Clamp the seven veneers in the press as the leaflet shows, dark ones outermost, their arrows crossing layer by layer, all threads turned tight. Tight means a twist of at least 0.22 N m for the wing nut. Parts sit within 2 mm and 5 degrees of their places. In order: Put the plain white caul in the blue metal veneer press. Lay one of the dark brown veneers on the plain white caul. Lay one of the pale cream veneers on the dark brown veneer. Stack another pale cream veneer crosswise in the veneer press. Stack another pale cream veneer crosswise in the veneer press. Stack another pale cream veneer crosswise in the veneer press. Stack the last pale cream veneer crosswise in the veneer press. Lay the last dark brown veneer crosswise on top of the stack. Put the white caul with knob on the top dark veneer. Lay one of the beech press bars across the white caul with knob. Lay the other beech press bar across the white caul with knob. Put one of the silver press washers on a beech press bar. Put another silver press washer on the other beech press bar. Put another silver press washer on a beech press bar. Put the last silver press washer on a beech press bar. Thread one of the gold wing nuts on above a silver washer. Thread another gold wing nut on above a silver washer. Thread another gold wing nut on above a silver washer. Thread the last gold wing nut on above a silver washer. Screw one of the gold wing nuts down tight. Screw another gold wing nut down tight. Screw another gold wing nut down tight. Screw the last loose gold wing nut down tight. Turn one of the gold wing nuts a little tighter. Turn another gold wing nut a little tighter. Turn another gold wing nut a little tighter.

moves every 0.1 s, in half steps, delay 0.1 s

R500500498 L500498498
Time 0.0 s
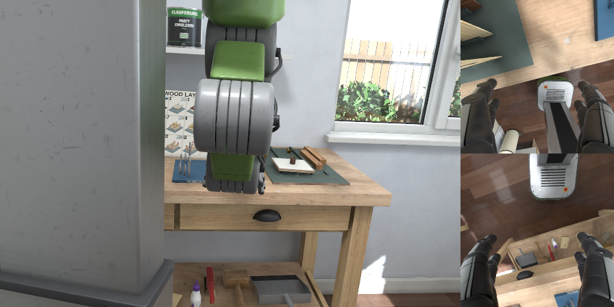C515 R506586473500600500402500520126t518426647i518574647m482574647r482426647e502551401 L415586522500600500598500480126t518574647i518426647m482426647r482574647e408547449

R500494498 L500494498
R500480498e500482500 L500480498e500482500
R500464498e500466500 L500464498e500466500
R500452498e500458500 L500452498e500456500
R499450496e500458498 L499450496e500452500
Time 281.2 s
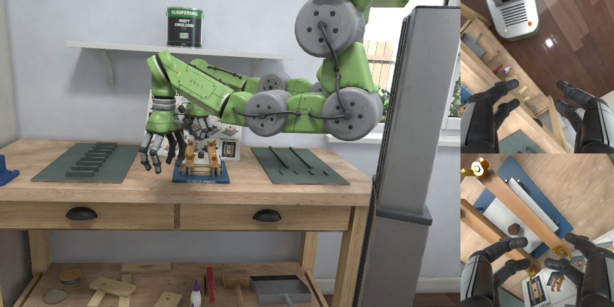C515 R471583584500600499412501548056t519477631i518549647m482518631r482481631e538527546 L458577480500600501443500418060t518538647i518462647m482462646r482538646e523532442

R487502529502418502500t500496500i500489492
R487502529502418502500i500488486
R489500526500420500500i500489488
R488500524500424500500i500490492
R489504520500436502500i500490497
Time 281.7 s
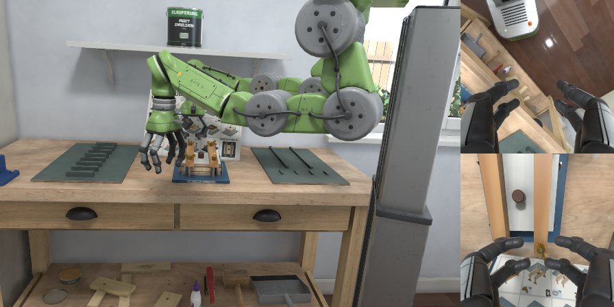C515 R467584592501600499404501473041t519474631i518530632m482518631r482481631e532528551 L458577480500600501443500418060t518538647i518462647m482462646r482538646e523532442

R494510513502456502500i500491499
R499510506502476502500i500494499
R500504502500490502500i500494500
Rt500505498i500497498m500496498r500504498
Rt500510497i500490495m500489495r500511495
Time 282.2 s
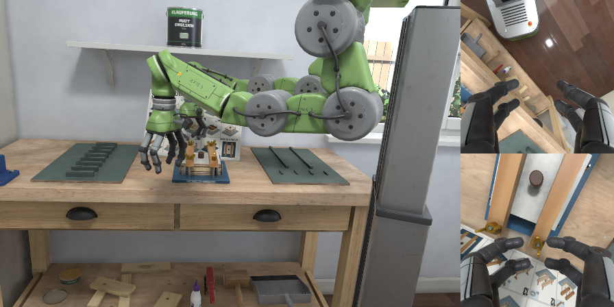C515 R465586594500600500412500452031t519474631i518521631m482518631r482482631e531529553 L458577480500600501443500418060t518538647i518462647m482462646r482538646e523532442

Rt500507500i500498500m500501500r500499500
R502498498t500504500i500495499m500498499r500503499
Rt500500502i500503503m500506503r500494503
hold
hold
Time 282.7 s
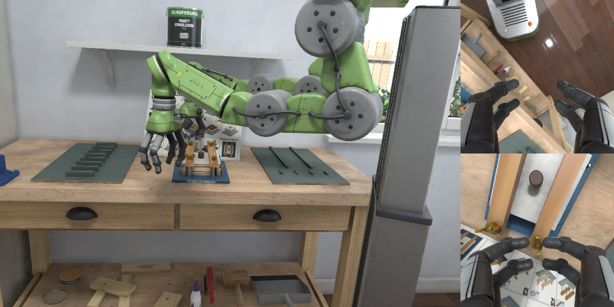C515 R465586594500600500412500453019t519482630i518516630m482516630r482485630e531529553 L458577480500600501443500418060t518538647i518462647m482462646r482538646e523532442

R501506496500496500500t500506500i500495500m500496500r500504500
R501516494502492498500i500495500m500495500r500505500
R501518496t500506500i500495500m500495500r500505500
R502516498t500504500i500495500m500495500r500505500
R502510498i500495500m500495500r500505500
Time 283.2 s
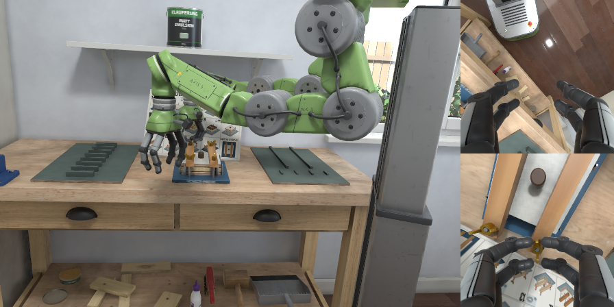C515 R465590593501600500414501450009t519488631i518513631m482513631r482487631e530530552 L458577480500600501443500418060t518538647i518462647m482462646r482538646e523532442

R502502498500502502500t500503500i500495500m500495500r500505500
R502498498500518502500t500504500i500495500m500495500r500505500
R502498498500538500500t500504500i500495500m500495500r500500499
R502498498500562500500t500503497i500494496m500493496r500506496
R502500498500582500500t500510491i500484488m500482487r500516488
